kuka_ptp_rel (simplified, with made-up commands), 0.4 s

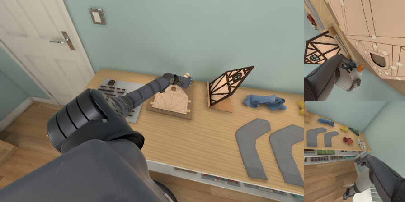R joints 70 122 -48 121 109 -69 6, 325 -487 409, 0 0 -100, 100 0 0, 96, tips 15 -12 123, 21 106 124, 4 106 125, -13 107 122, -28 104 102. L joints 21 37 -8 70 52 -31 -115, 676 488 68, 76 55 -33, -42 82 40, 29, tips 15 -22 124, 21 -65 126, 4 -67 126, -12 -64 122, -28 -61 109. Torso joints 745. Base. Head 55 50. Camera 95 63 652, 37 52 -77, 82 -58 0

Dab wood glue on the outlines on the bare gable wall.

R: PTP_REL {A1 -0.18, A2 -0.25, A3 0.03, A4 -0.15, A5 -0.15, A6 0.02, A7 0.08}
L: PTP_REL {A1 -9.05, A2 1.97, A3 2.71, A4 7.71, A5 -1.40, A6 1.62, A7 3.76}
L: GRIP(13.3)
